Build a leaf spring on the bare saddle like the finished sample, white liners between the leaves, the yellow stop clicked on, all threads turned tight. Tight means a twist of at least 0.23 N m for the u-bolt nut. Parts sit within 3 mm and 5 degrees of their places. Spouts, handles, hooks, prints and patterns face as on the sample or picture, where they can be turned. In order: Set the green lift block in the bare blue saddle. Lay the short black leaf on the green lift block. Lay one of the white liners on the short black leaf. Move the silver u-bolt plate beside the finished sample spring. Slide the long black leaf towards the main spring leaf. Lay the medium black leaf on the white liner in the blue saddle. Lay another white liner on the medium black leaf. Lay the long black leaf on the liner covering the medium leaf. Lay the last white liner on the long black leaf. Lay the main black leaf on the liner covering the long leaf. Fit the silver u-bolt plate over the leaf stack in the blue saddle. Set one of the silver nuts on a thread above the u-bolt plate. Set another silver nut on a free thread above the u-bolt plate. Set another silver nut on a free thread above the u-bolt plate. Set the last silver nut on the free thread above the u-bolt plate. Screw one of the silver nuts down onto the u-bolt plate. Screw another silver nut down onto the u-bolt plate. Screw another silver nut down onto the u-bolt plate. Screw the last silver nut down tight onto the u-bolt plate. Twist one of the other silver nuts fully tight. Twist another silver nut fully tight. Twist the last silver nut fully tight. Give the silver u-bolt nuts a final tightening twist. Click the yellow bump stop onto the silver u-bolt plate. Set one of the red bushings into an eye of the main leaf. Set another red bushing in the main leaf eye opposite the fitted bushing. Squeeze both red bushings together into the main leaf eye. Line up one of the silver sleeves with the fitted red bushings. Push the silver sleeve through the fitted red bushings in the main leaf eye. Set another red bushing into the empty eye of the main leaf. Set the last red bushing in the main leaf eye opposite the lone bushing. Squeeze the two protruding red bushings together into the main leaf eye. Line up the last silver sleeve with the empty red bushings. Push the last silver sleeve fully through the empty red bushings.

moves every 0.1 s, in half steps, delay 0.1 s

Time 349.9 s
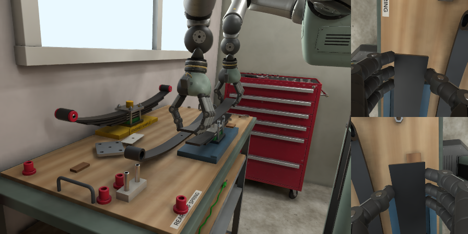C515 R557551528510598515591497458039t500471645i523528647m500528646r477528646e572440574 L510550422496599483409503541039t500529644i523473646m500473647r477473646e515444371

R500536500 L503536503
R500526500 L503526503
R502514499 L503512503
R502504499498500501500 L503502503
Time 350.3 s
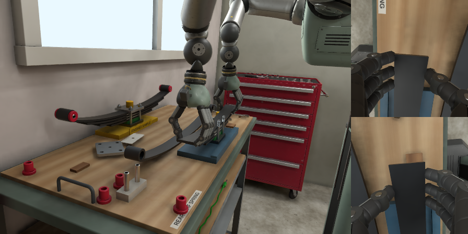C515 R557558528510598515591497458039t500471645i523528647m500528646r477528646e570445573 L510557422496599484409503541039t500529644i523473646m500473647r477473646e514448372

hold
hold
R500496500
R500500500t500520493i500489497m500489497r500489497 L502500504t500480493i500511497m500511497r500511497
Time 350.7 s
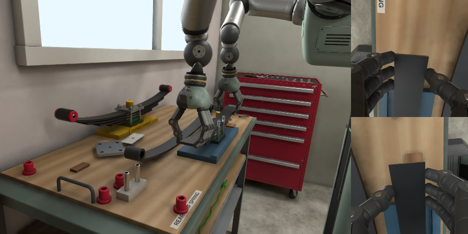C515 R557559528510599514591497458039t500471645i523528647m500528646r477528646e571445573 L510558422496599484409503541039t500529644i523473646m500473647r477473646e514448372

Rt500507498i500496499m500496499r500496499 Lt500493498i500504499m500504499r500504499
Rt500499500i500501500m500501500r500501500 L503498503t500501500i500499500m500499500r500499500
hold
Ri500501500m500501500r500501500 Li500499500m500499500r500499500
Rt500499500i500501500m500501500r500501500 Lt500501500i500499500m500499500r500499500
Rt500497500i500503500m500503500r500503500 Lt500503500i500497500m500497500r500497500
